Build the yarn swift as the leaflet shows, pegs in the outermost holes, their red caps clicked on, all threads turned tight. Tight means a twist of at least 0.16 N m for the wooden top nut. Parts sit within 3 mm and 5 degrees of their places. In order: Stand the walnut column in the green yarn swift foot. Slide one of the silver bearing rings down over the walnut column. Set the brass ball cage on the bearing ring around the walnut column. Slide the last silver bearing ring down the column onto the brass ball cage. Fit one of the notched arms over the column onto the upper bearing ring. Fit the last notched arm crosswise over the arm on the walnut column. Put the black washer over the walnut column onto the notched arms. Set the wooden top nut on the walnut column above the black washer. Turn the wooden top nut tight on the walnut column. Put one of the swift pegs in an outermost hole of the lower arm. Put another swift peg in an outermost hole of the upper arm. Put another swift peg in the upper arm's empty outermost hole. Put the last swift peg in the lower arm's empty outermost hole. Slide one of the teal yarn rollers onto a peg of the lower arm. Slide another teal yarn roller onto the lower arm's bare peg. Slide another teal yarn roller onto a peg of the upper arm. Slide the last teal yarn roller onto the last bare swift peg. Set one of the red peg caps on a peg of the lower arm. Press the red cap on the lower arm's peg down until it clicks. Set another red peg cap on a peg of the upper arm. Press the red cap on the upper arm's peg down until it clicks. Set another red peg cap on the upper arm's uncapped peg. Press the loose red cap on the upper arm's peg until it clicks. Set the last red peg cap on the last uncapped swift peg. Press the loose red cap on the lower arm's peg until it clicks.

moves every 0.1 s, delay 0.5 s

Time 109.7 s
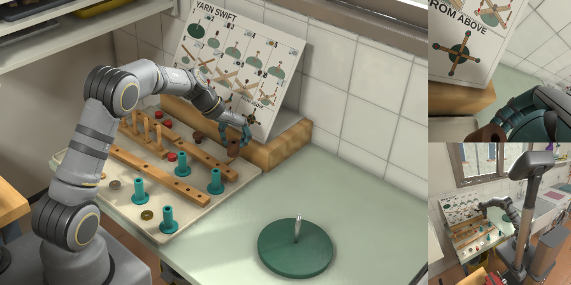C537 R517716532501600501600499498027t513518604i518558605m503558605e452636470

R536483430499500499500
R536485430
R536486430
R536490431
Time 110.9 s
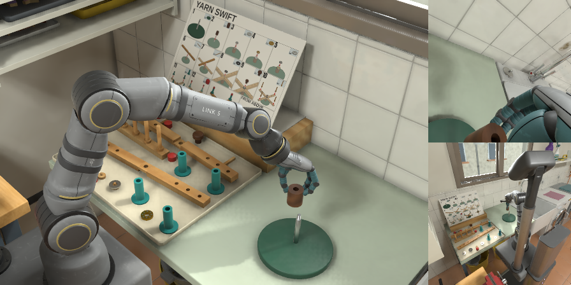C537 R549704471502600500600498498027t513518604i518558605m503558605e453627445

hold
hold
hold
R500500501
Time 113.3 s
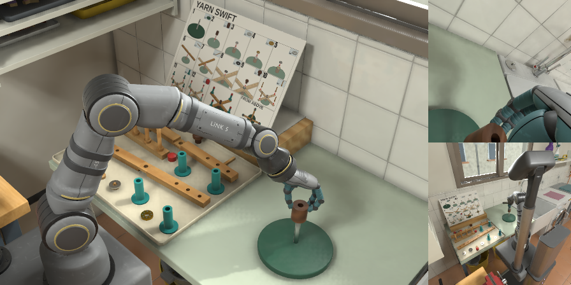C537 R550711469499600501600501498027t513518604i518558605m503558605e457628446

R500536500
R500539500
R500535500
R500528500t501513497i500492498m501495499
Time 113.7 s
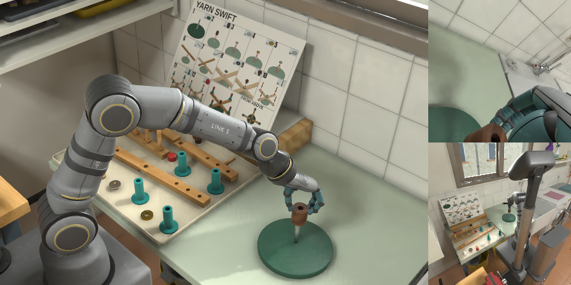C537 R550713469499600501600501498027t513518604i518558605m503558605e458629446

R500517500t500504499i500497499m500498499
R500508500t500499500i500501500m500501500
Rt500499500i500501500m500501500
Rt500499500i500502500m500502500
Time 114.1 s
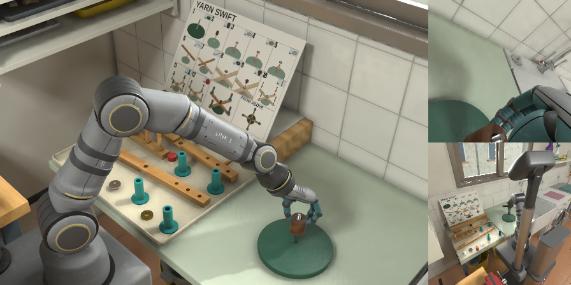C537 R550724469499600501600501498027t513518604i518557605m503558605e462632450

Rt500498500i500502500m500503500
Rt500495500i500507500m500506500
Rt500494500i500508500m500507500
Rt500496500i500506500m500505500
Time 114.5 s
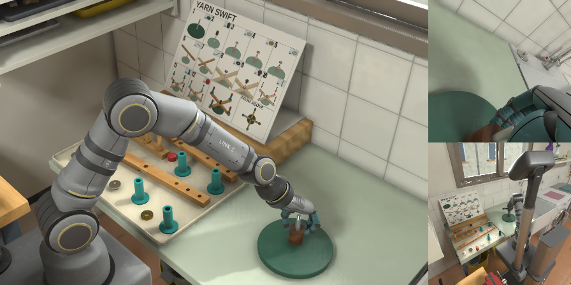C537 R550729469499600501600501498030t513516604i518559605m503559605e464634452

Rt500499500
R501499500e501499496
R501494500
R501487500
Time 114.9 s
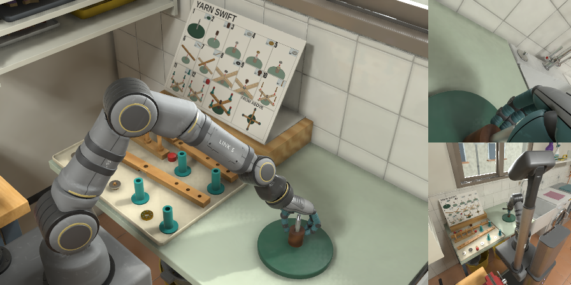C537 R550729469499600501600501498037t512513605i518563606m503563605e464634452

R500477500
R500468500
R500460500
R498455502
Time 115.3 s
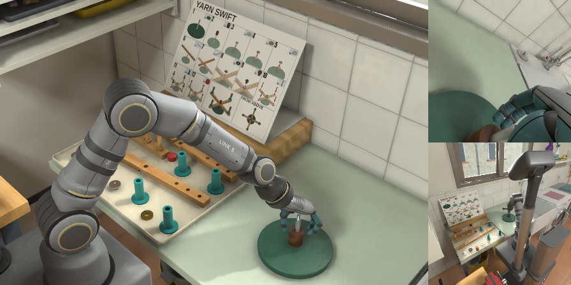C537 R550729469499600501600501498043t512511605i518567606m503567605e464634451

R486457513
R472464526500498500500
R457476539500497500500
R448487546500495500500
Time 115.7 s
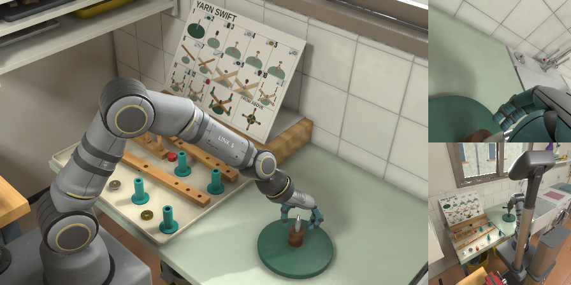C537 R550723469500600501600500498043t512511605i518567606m503567605e461631448

R443497548500495500500
R440502547500494500500
R438506545500494500500
R436507543500494501500
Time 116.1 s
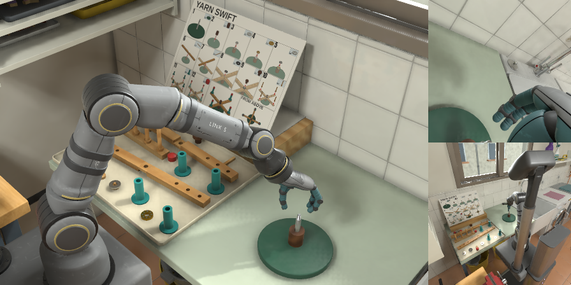C537 R545710473500600501600500499043t512511605i518567606m503567605e453626446

R435509541500494501500
R434510539499494501500
R433511537499494500500
R433512535500494500500
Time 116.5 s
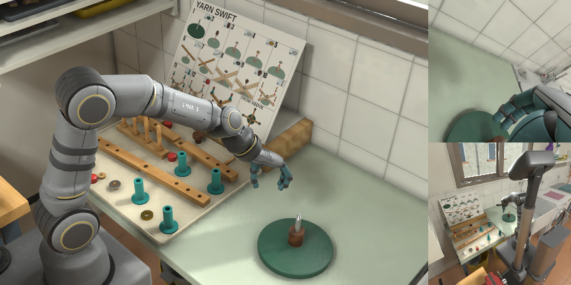C537 R528709488500600501600500504043t512511605i518567606m503567605e443624445

R432513532500494500500
R431514530500494500500
R430515527500494500500
R429515526500495501500
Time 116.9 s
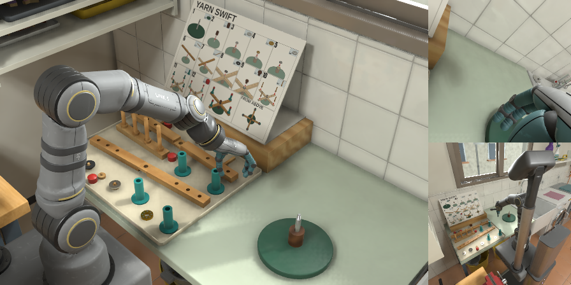C537 R508711500500600501599500511043t512511605i518567606m503567605e438623444

R429516523500494501500
R428518521500494501500
R428519519500494500500
R428521517500494500500
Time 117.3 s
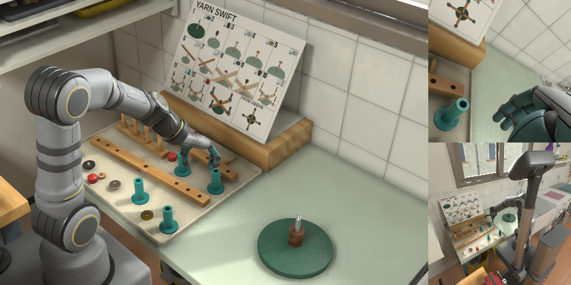C537 R486715510500600501599500517043t512511605i518567606m503567605e435622445

R430522514500495500500
R435524511500495501500
R446523508
R460520505
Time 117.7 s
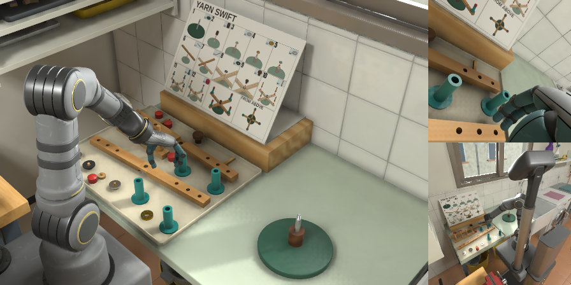C537 R464720517500600501597500523043t512511605i518567606m503567605e433623449

R476514503
hold
hold
hold
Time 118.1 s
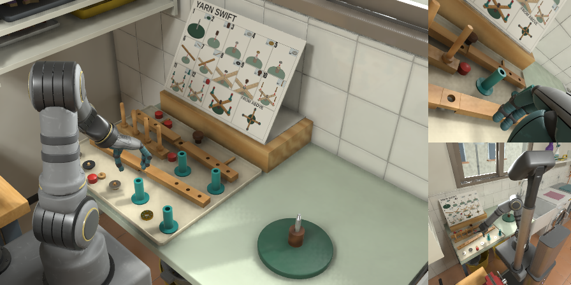C537 R443727522501600500596499528043t512511605i518567606m503567605e432626458

hold
hold
hold
R502499499
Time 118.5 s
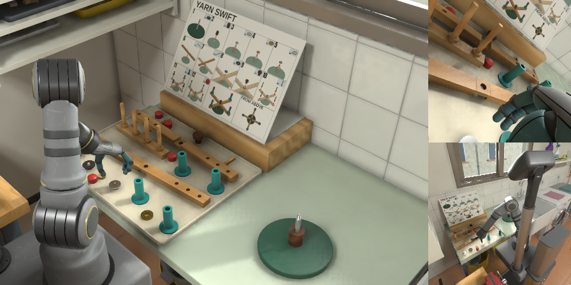C537 R434732523500600500596500529043t512511605i518567606m503567605e431628463

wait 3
R502500500
hold
hold
R500507500e504504507
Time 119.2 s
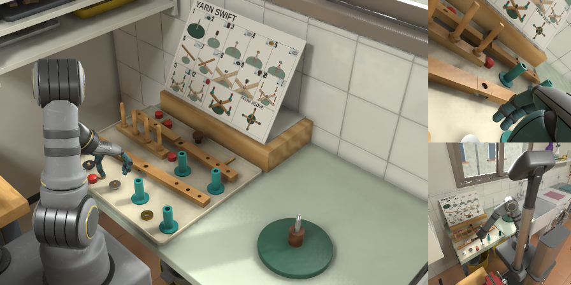C537 R435732523500600500596500529043t512511605i518567606m503567605e431627462

R499515500499499500500
R499522500
R499525500t500504500i500497500m500497500
R500523499500500500500t500506500i500495500m500495500
R500519499i500495500m500495500
R501512500t500505500i500494500m500495500
R501506500t500504500i500494500m500495500
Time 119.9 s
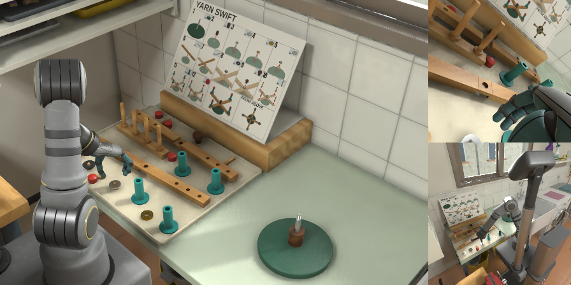C537 R435734523500600500596500530043t512511605i518567606m503567605e432629465

Rt500504500i500494500m500495500
Rt500504500i500494500m500495500
Rt500500499i500499500m500495500
Rm500495500
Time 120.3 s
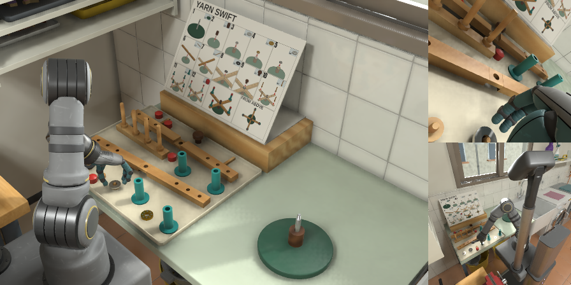C537 R434741522500600500595500530034t513516605i518563606m503563605e432632470

Rt500504499i499496499m500499499
Rt501510499i499492498m500499499
Rt501513498i499491498
Ri500492498m500498499
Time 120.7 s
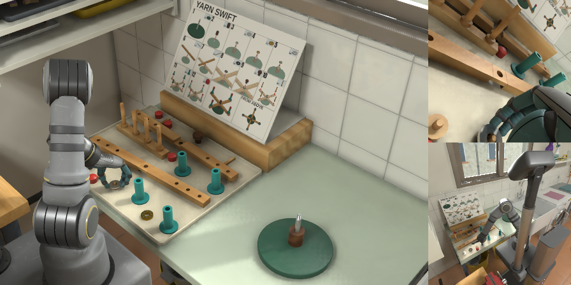C537 R434742523500600500595500530026t512519605i518558606m503557605e432632471

R501499499
R501493500i500491498m501497499
R502486500
R511480502t501512497
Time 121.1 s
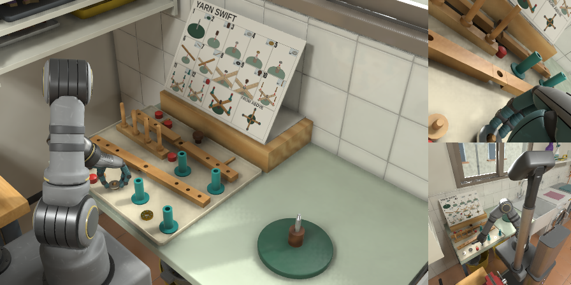C537 R434742523500600500595500530025t512519604i518556606m503556605e432632471

R522476504
R539474507m500497499
R554472509i499490497
R566472507t502513497
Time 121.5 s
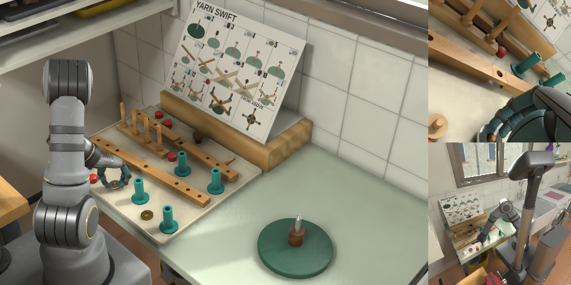C537 R434741523500600500595500530024t512520604i518556606m503555605e432632470

R573472504
R576474500
R576475496501500499500
R576478490t502514497
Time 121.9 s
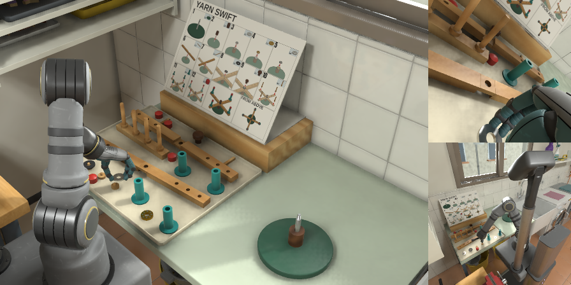C537 R441734524500600500595500530023t512520604i518557606m504556605e434628464

R576479486i499489497
R576480481
R575481477
R573482472
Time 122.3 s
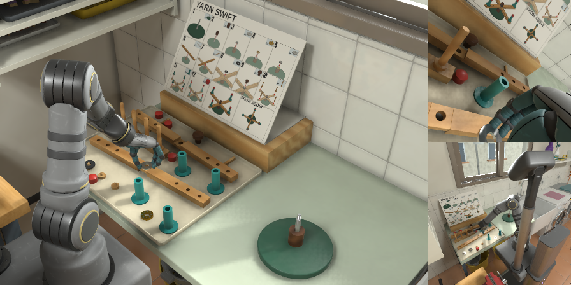C537 R462726526500600500595500530023t512520604i518556606m504555605e438626457

R572482468
R570483464
R568484460
R565486456
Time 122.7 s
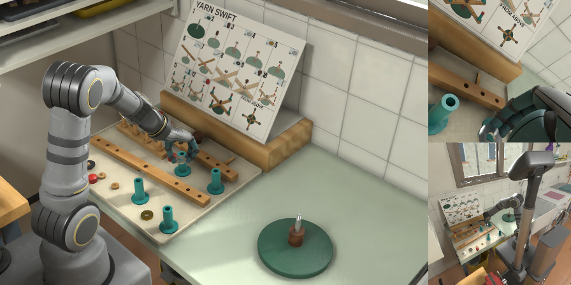C537 R485720522500600500595500530023t512520604i518556606m504555605e441625452

R563487453
R561488449
R558489446
R555491443
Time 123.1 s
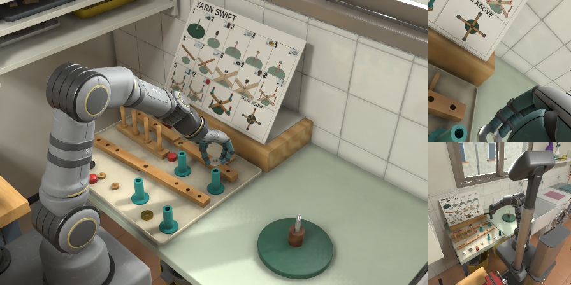C537 R507715512500600501595500530023t512520604i518556606m504555605e444625449

R552494441500500499500
R548498440
R543502441
R534508450
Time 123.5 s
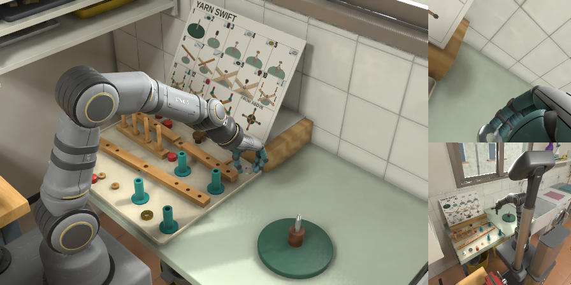C537 R527711498500600501596500530023t512520604i518556606m504555605e449625446

R524511461
R514510477
hold
hold
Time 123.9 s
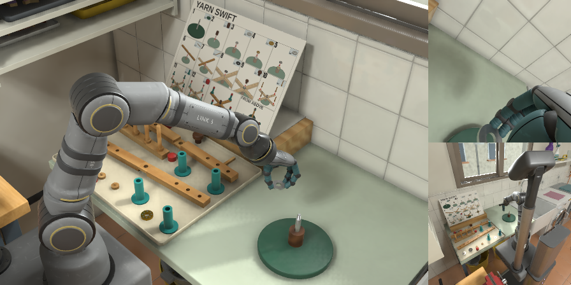C537 R542709481501600501596499529023t512520604i518556606m504555605e455627441

R501500499
hold
hold
R499503500502500501500
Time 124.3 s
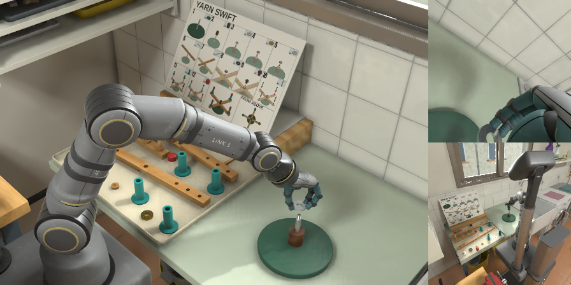C537 R550712469501600501596499529023t512520604i518556606m504555605e460629437

R497507500503500501500
R497511500
R498514499502500501500
R499515500
R499515500
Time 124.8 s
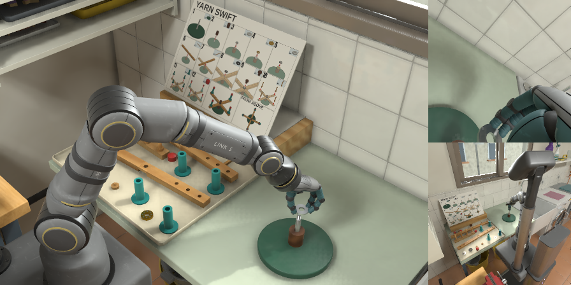C537 R550712468501600501596499530023t512520604i518556606m504555605e460629437

R500511500
R501508500
R502505500
R502504500
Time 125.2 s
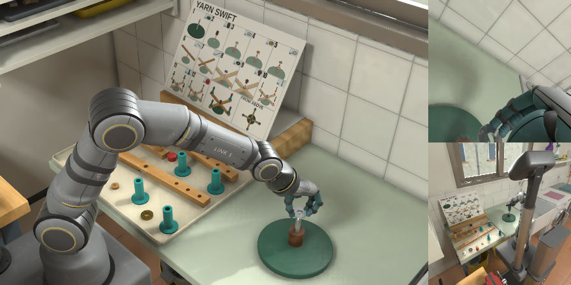C537 R550716468500600504596499530023t512520604i518556606m504555605e461630436

R501506500
R500509500
R500514500
R500517500
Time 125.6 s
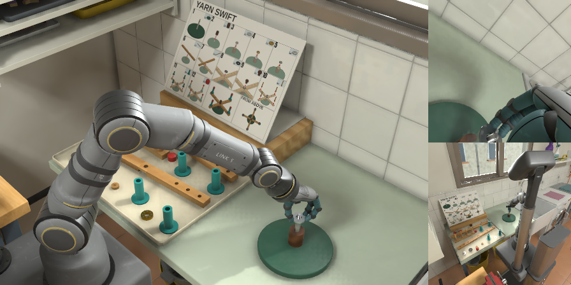C537 R550719468500600504596499530023t512520604i518556606m504555605e463630436

R500518500
R500517500t501511498i500492498m500498500
Rt500504500i500497500m500499500
Rt500499500i500501500m500501500
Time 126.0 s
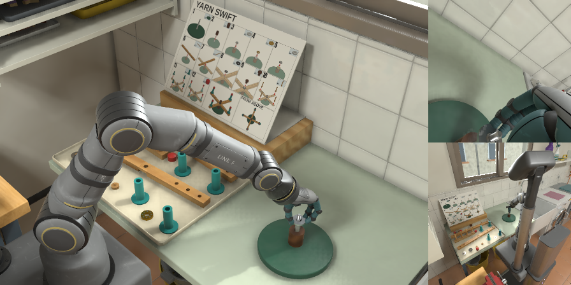C537 R550722468500600504596499530023t512520604i518556606m504555605e464631436

Rt500499500i500501500m500501500
Rt500498500i500502500m500502500
Rt500498500i500502500m500503500
Rt500495500i500507500m500507500
